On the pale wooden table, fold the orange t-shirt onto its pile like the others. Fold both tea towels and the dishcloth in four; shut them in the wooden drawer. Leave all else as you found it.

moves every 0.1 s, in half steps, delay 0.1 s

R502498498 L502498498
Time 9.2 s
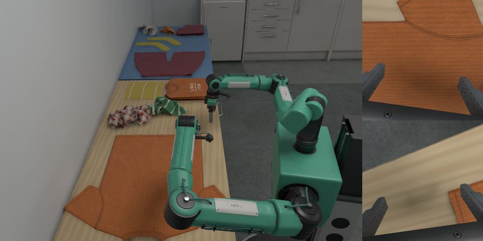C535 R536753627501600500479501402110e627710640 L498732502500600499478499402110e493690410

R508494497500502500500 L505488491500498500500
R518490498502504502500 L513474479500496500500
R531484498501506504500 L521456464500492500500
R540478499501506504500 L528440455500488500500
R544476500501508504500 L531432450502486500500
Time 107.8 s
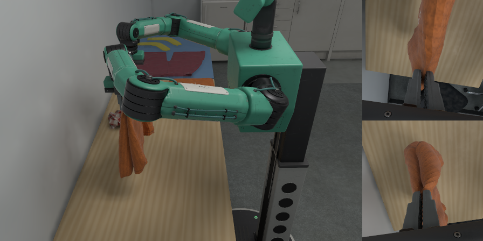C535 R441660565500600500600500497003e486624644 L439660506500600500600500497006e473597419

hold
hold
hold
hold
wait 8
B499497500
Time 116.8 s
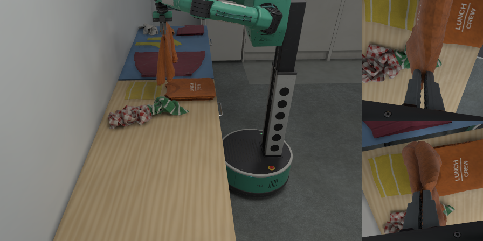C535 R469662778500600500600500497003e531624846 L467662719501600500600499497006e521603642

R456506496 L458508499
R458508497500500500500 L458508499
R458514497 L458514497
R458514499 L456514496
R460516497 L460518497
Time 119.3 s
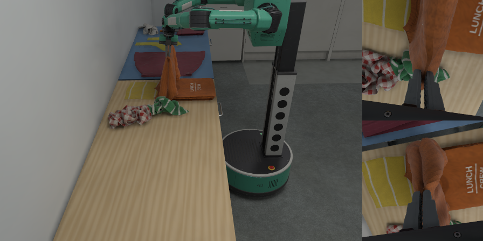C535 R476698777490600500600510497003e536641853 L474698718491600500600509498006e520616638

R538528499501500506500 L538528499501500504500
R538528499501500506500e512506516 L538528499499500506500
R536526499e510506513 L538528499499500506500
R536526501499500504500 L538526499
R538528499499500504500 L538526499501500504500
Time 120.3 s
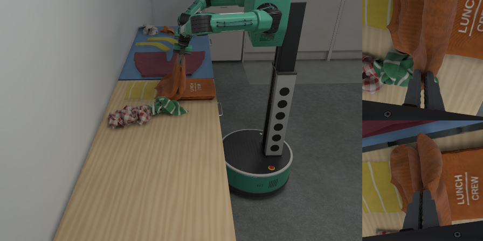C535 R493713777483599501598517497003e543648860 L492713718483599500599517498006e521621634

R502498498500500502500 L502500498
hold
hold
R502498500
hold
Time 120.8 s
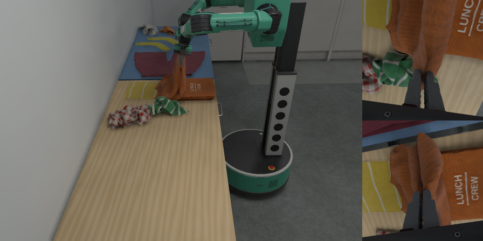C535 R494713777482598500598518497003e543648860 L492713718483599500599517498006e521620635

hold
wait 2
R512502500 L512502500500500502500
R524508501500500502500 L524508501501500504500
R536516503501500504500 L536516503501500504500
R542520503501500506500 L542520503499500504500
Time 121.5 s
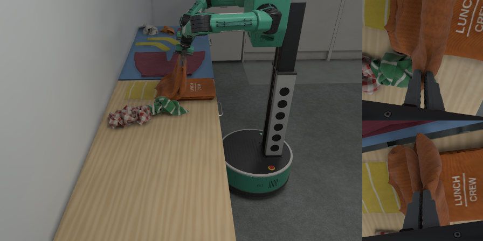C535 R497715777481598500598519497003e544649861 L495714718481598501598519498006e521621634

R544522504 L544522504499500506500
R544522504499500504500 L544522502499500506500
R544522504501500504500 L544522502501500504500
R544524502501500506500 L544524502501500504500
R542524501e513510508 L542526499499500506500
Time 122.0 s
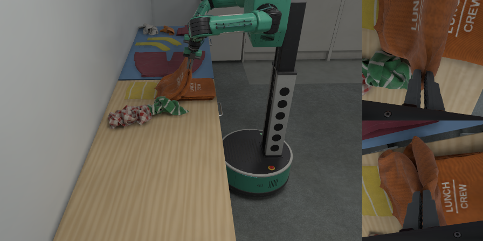C535 R508721778477597501597523497003e548653865 L506721719477597501597523498006e520624635

R542526501499500504500 L542526499499500506500
R540524501499500506500 L542524501501500506500
R542526501501500506500 L542526501
R542526501501500506500 L542528501499500504500
R540528499501500506500 L540528501499500506500e494524517
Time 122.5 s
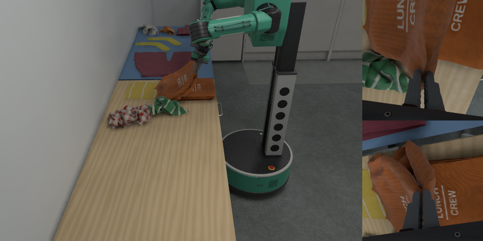C535 R519728779472596501596528497003e553657867 L517728719472596501596528498006e519631637

R540528501 L540528499499500506500
R540528501499500504500 L540528499499500506500
R538528501499500506500 L540528501501500504500
R540530499501500506500 L540530499501500504500
R538530499501500506500e510518497 L538530499499500506500
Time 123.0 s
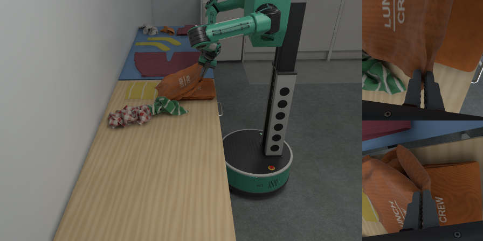C535 R529736779468595501595532497003e557663869 L528736720468595501595532498006e518639642

R536532499501500506500 L538532499499500506500
R536532499501500506500 L534532498501500506500
R537534497501500506500 L535536496501500506500
R533534494499500506500 L533536494499500506500
R531538494499500504500 L531538494499500504500
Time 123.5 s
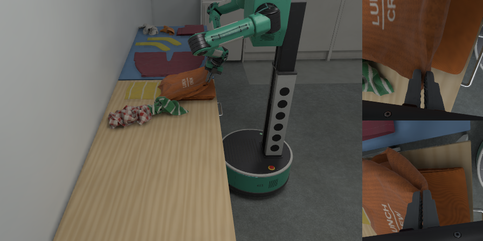C535 R539745779463593501593537497003e560670868 L537745719463593501593537498006e519650646

R529538496501500504500 L529538494499500504500e506536513
R529538496501500504500 L529538494501500504500e508536513
R527540493499500504500 L527540493501500504500
R523540493499500504500 L523540493499500504500
R517532496501498504500 L517532494499500504500
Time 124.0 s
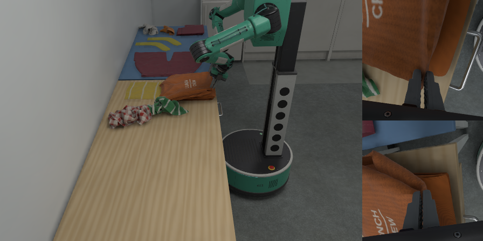C535 R546756777460592501592540497003e564678865 L544756718459591501591541498006e521661649

R510522497501500504500 L512522498
R506510499500500502500 L506512497500500502500
R504502499
hold
hold
hold
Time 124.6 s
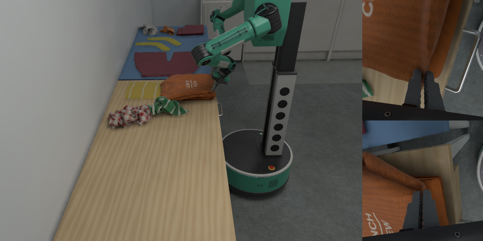C535 R548760777458591501591542498003e566681864 L546761717457590501590543497006e523667650

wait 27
R502500498501500496512 L504500501501500494509
R504502499499500492527 L504500501501500490524
R504502499499500490500 L504500499502500488500
R504500499499500490500 L506500499500500488500
hold
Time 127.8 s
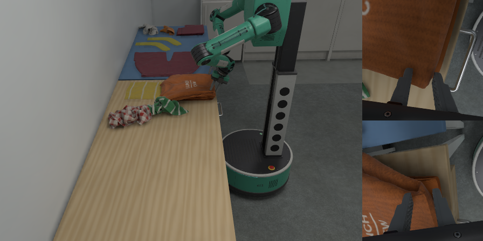C535 R548761777463593501593537497030e565681864 L546761717463593501593537498030e522665648

R502498500500500498500
hold
L502498498
hold
hold
R502500498 L500500498
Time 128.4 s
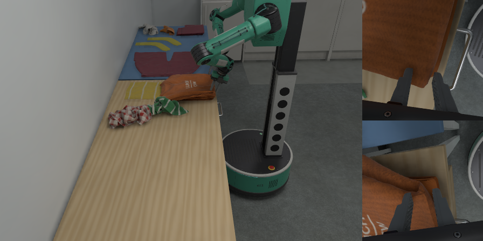C535 R548761777465594501594535497030e565680864 L547761717466594501594534498030e522665648

hold
R502500500
L502500498
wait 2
R514498498501500492503e490494497 L516498498501500492503
R529496496500500484506 L530496500500500484505
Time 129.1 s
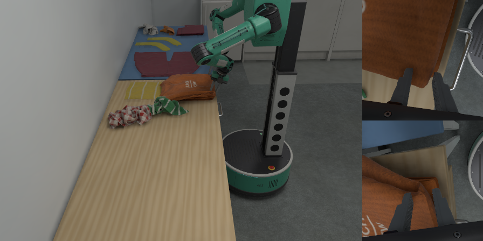C535 R549761777466594501594534497031e565680864 L547761717466594501594534498030e522665648

R533490496499502478500 L534490498499502478500e494482497
R531482498499504474508 L531484496499506474500e493472489
R518470498497514475500 L519472494499514478500e497470475
R508458497496524481507 L507458493496522481503e498466467
R502442498498528486500 L502442488498528486500
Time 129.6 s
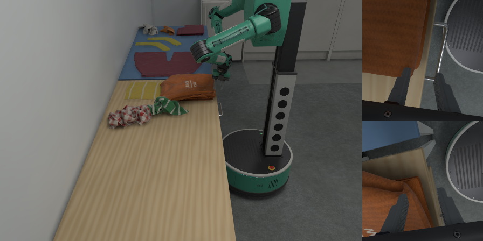C535 R555757777486599501599514490051e563677865 L554757717486599501599514490038e521660645

R500430498498526486506 L500430484498528488500
R498424498498524488500 L498424486498526488500
R496424499497524490505 L496424485498524488500
R496432499499526492500e487472506 L496434485497524492500
R496442499499528494503 L496446485497524494503
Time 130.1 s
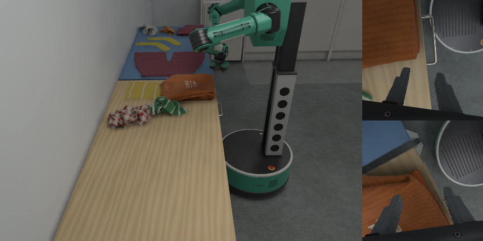C535 R554738777498600500594502466062e561671868 L552738713498600501594502466038e519642638

R496452498499530496500 L495456489499524496500e499442494
R496460499500532498503 L493464491500526500500
R494462499500532500500 L493466493500526500500
R492460499500532500503 L491466491500524500503
R492458499500532500500 L489464491500524500500
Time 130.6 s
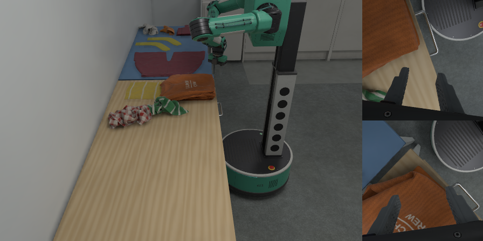C535 R552726777500600500580500440071e560666869 L550727711500600500584500445041e520627636

R492456499502532500503 L487464490500526500500
R490454499500532500500 L485462492500526500500
R490454499500532500503 L485462492500526502500
R488450500500532500500 L483460492500526502500e513454492
R488448500500532500503 L481460490500526500500e516452486
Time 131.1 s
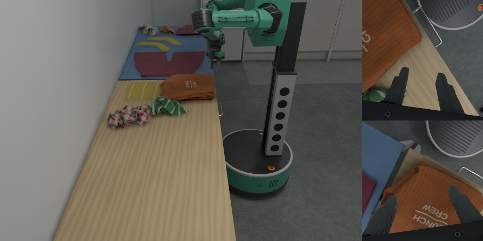C535 R549714777501600500559500419077e558663869 L546717708500600500568500427041e522616632

R488448500500532500500 L481458490500526500500
R486448498500532500503 L481456490500524500500
R486446498500532500500 L479456489498524500500
R484444500500532500503 L477456489498526500500
R484442502502532500500e482468498 L477456489500526500500
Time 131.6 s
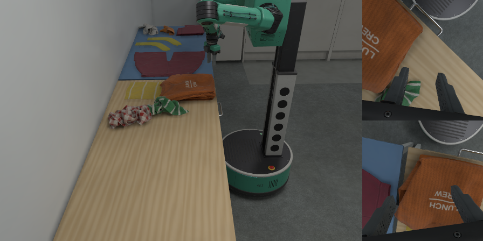C535 R544700777500600500532500405086e555658868 L540706706500600500549500413041e527604627

R484442500502532500503 L477456489500524500500
R484440498500532500500e482462496 L477454489500526500500
R484442498500530500500e484446502 L479456489500524500500
R488452500500524500500e488454500 L483462492500520502500
R494466501500518500500e494474501 L489474494500514500500
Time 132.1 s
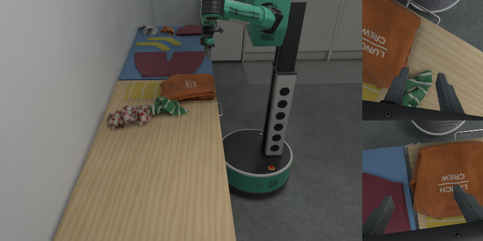C535 R539685777500600500503500400089e550648868 L533694703500600500527500404041e533597621

R498482502 L494486497
R500494500
R502500498500500500500
hold
hold
hold
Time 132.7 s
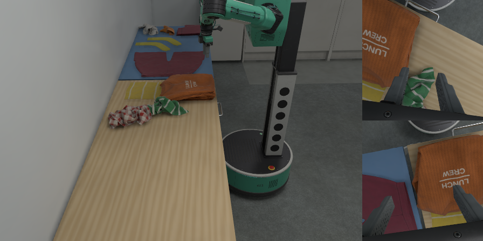C535 R538682778501600500497500400089e549644868 L532692703501600500523500403041e534596619

hold
R502498500
hold
L504498501
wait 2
R504502499 L502502500
R504512499e500514500 L502512500e499510504
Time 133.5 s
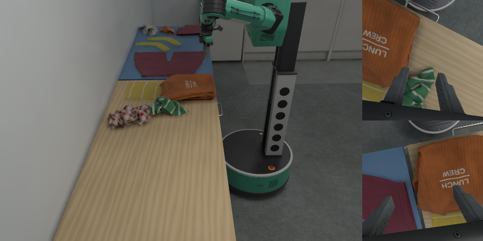C535 R538682778501600500497500400089e549644868 L532692703501600500523500403041e534596620

R502526500e500530500 L502528498e499524504
R500540500e500540500 L502540498e498540502
R500548500e502544500 L500548500e496546501
R502546498e502546500 L502548500e496548501
R504540499e500542500 L502540498e498544500
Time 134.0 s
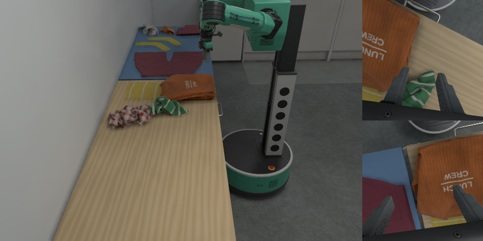C535 R538692778501600500497500400089e550652868 L532702703501600500523500403041e534603620

R504534499e500538500 L502534498e500538498
R502536500e500538500 L502534498e500538500
R502536500e500538500 L504536501e500540500
R502538498e498542500 L502538500e500544500
R502540498e498544498 L502540500e500544500
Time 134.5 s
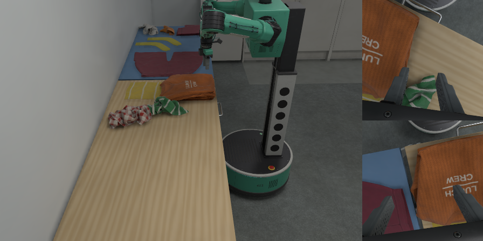C535 R539702778501600500497500400089e550663868 L532713703501600500523500403041e534613620

R502540498e500544500 L502542498e498544500
R502538500e500540500 L502540498e498542500
R502526500e498534500 L502526500e504534499
R502512500 L502510500e504520499
hold
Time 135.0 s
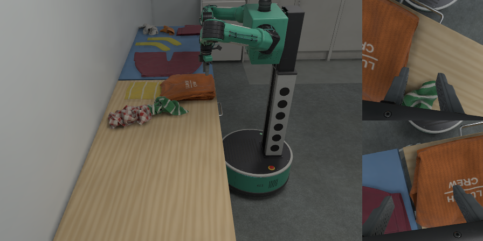C535 R538712778501600500497500400089e550673868 L532722703501600500523500403041e534624620

hold
hold
hold
R502506498500492500500 L504504502500494502500
R502512498500484500495 L505510507500488502500
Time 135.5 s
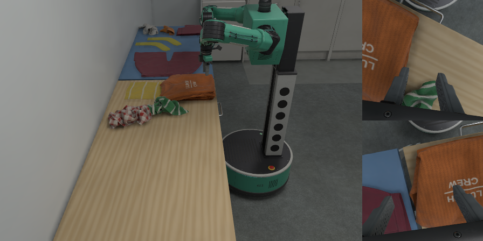C535 R538712778501600500498500400089e549674868 L532722703500600500524500403041e534625620

R502520498500476502500 L507514511500480500500
R502524498500472502495 L506516513500474500500
R504526499500470500500 L506518513500472500500
R504526499500468500496 L508518515500472500500
R502526498500468500500 L508518513502474500500
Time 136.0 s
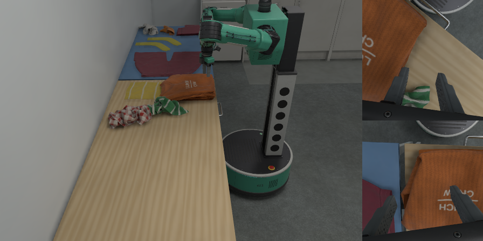C535 R539718777500600500522500403077e550677868 L533726706500600500544500410041e531626624

R502526498500468500496 L506518513502474500500e487508521
R502526496500468500500 L507518511500472500500
R502524498500468502496 L506518513500472500500
R502524498500468502500 L506518513500474500500
R504524499500468500496 L507518511500472500500
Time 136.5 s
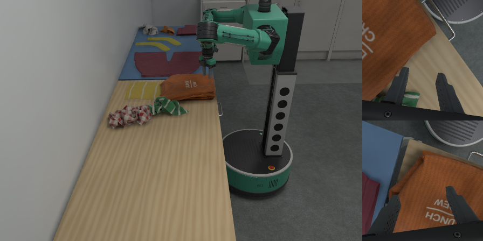C535 R539725777500600500551500414069e551680868 L534731710500600500565500424041e527629630

R504524499500468500500 L507516509500472502500
R504522499500468500496 L507516509500472502500
R502522498502468502500 L507516509502474500500
R502522496500468502496 L507518509502474500500
R502522496500468500500 L507518509500472500500e490512517
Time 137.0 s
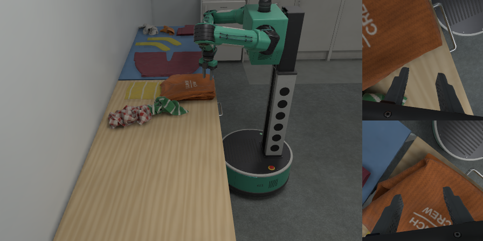C535 R539732777500600500574500433057e552683868 L536736713500600500582500443041e524633634

R504522499500470500496 L507516507500472500500e491510519
R504522501500468500500 L505516507500472500500
R504522499500468500496 L507518507500474500500
R504530497500468500500e500504498 L507524509500474500500
R504540499500468502497 L509532511500474500500
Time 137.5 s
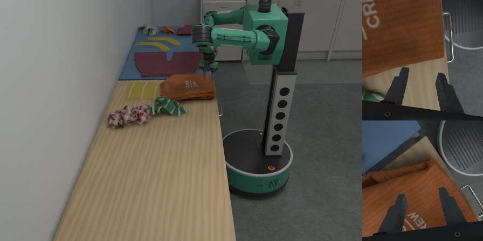C535 R540739777500600500591500458049e553685868 L537741715500600499594500466041e522636638

R506554499500468502500 L510544513502474500500
R508564499502468500496 L514554516502476500500
R508564497502470500500 L514556514500476500500
R508558499500470500500 L515554510500476500500
R508544499500476500500 L512542504500482502500e492538515
